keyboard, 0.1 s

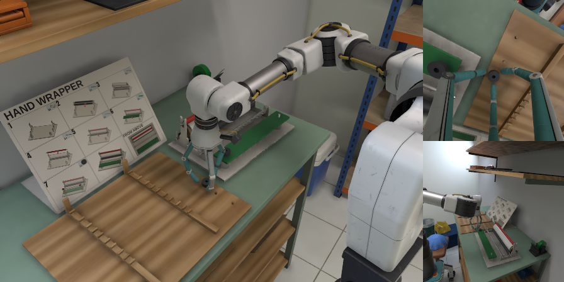R -9 750 771, 0 100 0, -71 0 -71, 41, tips 0 -27 199, 24 13 199, -23 14 200. Base. Camera 1616, 1 62 79, 100 -1 0

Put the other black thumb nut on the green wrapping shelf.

-
